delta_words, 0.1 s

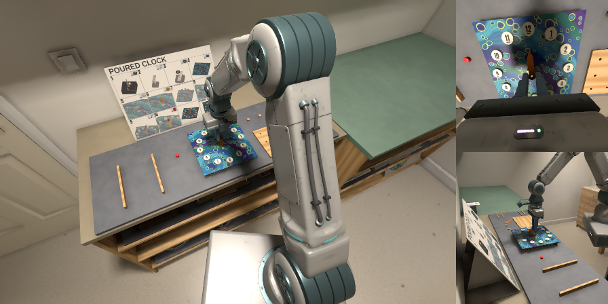R -28 603 519, 0 100 0, 92 0 40, 15. Base. Camera 696, 0 80 59, 100 0 0

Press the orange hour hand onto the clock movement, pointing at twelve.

R down 11 tipaway 0 close 6 B500500500
